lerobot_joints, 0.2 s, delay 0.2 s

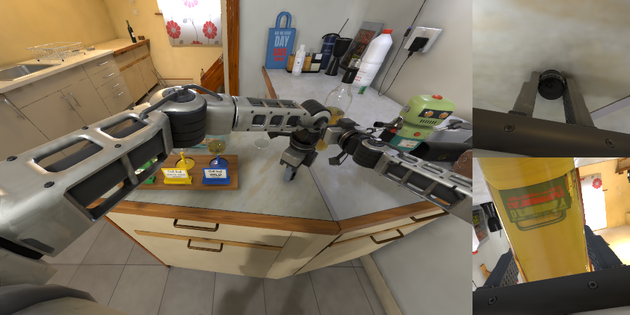R joints 61 45 -75 84 -18 -20 -89, 682 -200 103, 95 29 -14, -30 95 0, 73. L joints 88 -8 -100 57 -87 81 122, 480 -89 14, 0 0 -100, 84 -54 0, 31. Torso joints 479. Base. Head 12 44. Camera 121 16 406, 71 15 -69, 20 -98 0
{"right_j1.pos": 61.1, "right_j2.pos": 45.2, "right_j3.pos": -75.0, "right_j4.pos": 84.1, "right_j5.pos": -18.0, "right_j6.pos": -20.1, "right_j7.pos": -88.6, "right_grip.pos": 66, "left_j1.pos": 87.7, "left_j2.pos": -8.4, "left_j3.pos": -99.8, "left_j4.pos": 56.5, "left_j5.pos": -86.7, "left_j6.pos": 81.0, "left_j7.pos": 122.0, "left_grip.pos": 28, "t1.pos": 478.8, "forward.pos": 0.0, "left.pos": 0.0, "turn_left.pos": 0.0, "pan.pos": 11.6, "tilt.pos": 43.7}

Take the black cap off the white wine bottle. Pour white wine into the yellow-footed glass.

{"right_j1.pos": 61.5, "right_j2.pos": 45.3, "right_j3.pos": -75.3, "right_j4.pos": 84.4, "right_j5.pos": -17.5, "right_j6.pos": -20.3, "right_j7.pos": -88.8, "right_grip.pos": 57, "left_j1.pos": 93.4, "left_j2.pos": -5.5, "left_j3.pos": -96.5, "left_j4.pos": 62.6, "left_j5.pos": -83.5, "left_j6.pos": 85.8, "left_j7.pos": 128.1, "left_grip.pos": 19, "t1.pos": 478.8, "forward.pos": 0.0, "left.pos": 0.0, "turn_left.pos": 0.0, "pan.pos": 11.6, "tilt.pos": 43.7}
